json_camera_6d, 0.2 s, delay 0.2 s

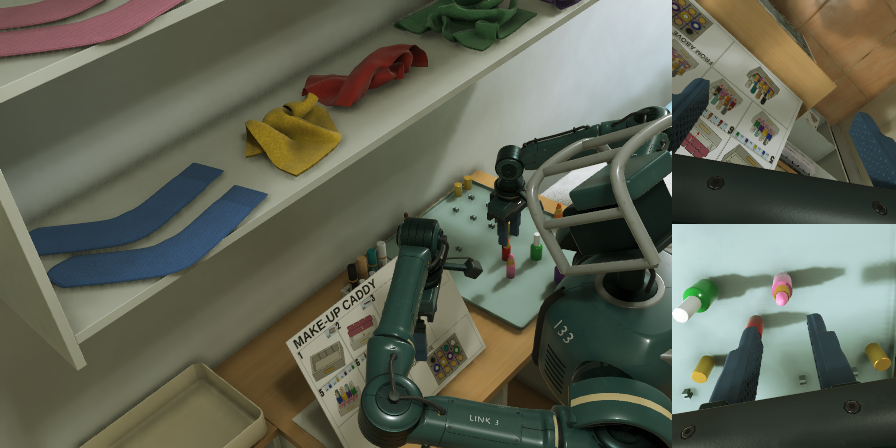R 408 27 1919, 11 78 61, -69 51 -52, 36. L 159 185 1430, 12 79 61, -23 62 -75, 110. Base. Camera 1362, -12 -79 -61
{"right": {"position": [0.408, 0.027, 1.919], "rotation": [0.716, 0.363, -0.597, -0.689, 0.506, -0.518], "gripper": 0.036}, "left": {"position": [0.159, 0.185, 1.430], "rotation": [0.967, 0.051, -0.251, -0.229, 0.616, -0.754], "gripper": 0.110}, "base": [0.000, 0.000, 0.000]}

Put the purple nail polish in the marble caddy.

{"right": {"position": [0.500, 0.039, 1.896], "rotation": [0.715, 0.358, -0.601, -0.689, 0.506, -0.519], "gripper": 0.036}, "left": {"position": [0.158, 0.185, 1.430], "rotation": [0.967, 0.052, -0.250, -0.228, 0.616, -0.754], "gripper": 0.110}, "base": [0.000, 0.000, 0.000]}
